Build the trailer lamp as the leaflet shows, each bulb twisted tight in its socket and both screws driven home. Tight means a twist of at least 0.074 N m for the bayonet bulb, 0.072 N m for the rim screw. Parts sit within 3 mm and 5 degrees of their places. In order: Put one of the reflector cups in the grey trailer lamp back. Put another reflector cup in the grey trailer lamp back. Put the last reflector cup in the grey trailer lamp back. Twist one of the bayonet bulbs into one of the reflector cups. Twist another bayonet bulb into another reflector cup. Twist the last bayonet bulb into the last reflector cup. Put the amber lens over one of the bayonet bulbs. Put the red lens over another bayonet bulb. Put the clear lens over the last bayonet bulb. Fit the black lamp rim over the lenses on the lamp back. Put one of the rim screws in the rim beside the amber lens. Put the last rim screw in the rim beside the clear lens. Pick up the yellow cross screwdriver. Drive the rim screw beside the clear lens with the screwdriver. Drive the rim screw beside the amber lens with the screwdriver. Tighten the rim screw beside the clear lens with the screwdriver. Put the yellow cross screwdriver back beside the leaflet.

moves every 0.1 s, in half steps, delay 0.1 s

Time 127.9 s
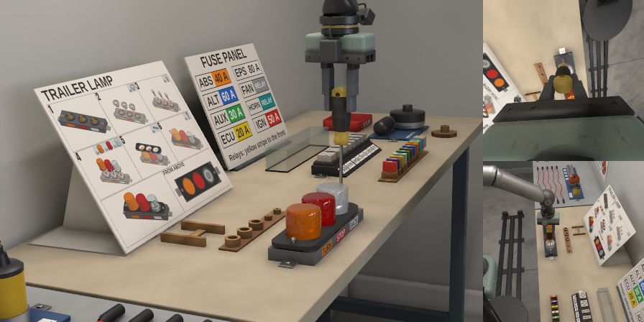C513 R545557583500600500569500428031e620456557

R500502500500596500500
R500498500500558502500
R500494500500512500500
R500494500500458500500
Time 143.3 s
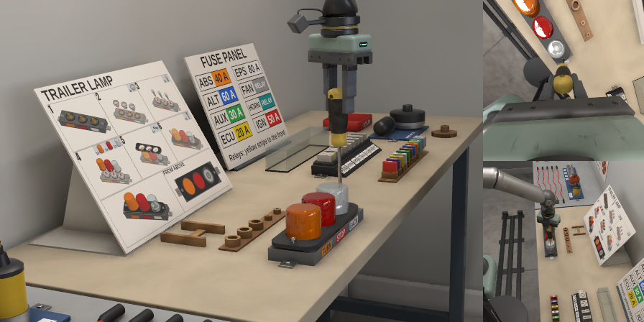C513 R545558583500600500458500591031e621456562

R502504500500604500500
R502504502500606500500
R500504500500606500500
R500504500500604500500
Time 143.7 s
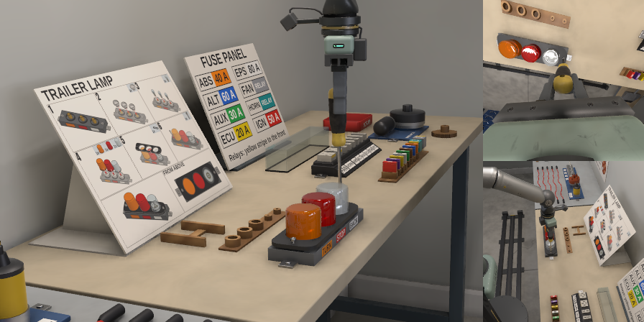C513 R545558584500600500527500596031e621456561

R500504500500604500500
R500504500500604500500
R500504500500604500500
R500504500500604500500
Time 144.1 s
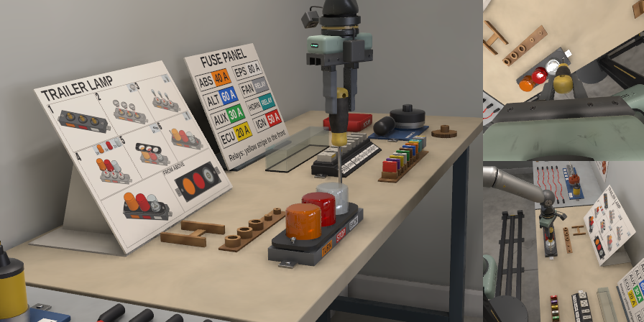C513 R545558584500600500592500539031e621456559

R500504498500606500500
R500504498500606500500
R500504500500604500500
R500504500500604500500
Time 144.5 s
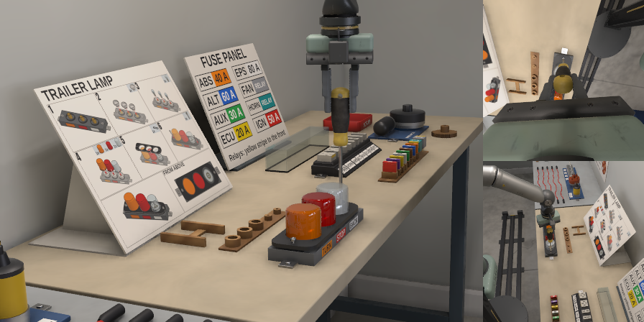C513 R545558583500600500596500470031e620456557

R500504500500604500500e498500496
R500502500500604502500
R500502500500598502500
R500498498500562500500
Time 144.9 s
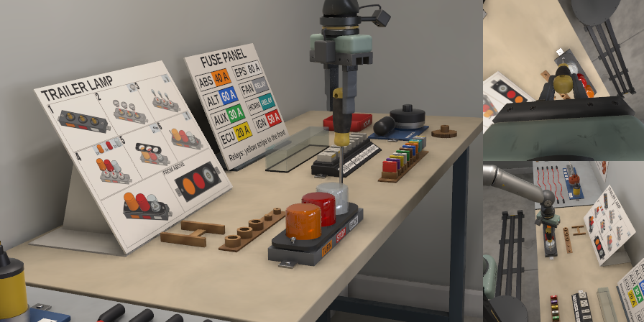C513 R545558583500600500538500408031e620456555

R498494500500512500500
R500494500500456500500
R500498500500414500500
R500500502500396500500
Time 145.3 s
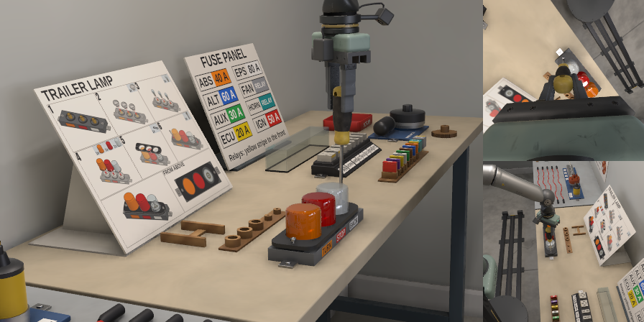C513 R545557583500600500561500421031e620456556

R500500502500394500500
R500500500500394500500
R500500500500392500500
R500500500500392500500
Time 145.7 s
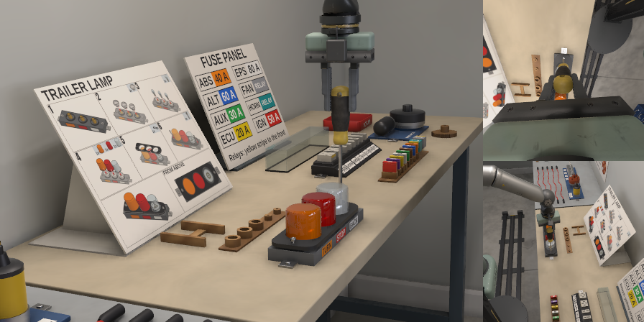C513 R545557584500600500600500491031e621456558

R500500500500400500500
R500502500500440500500
R500506500500480500500
hold
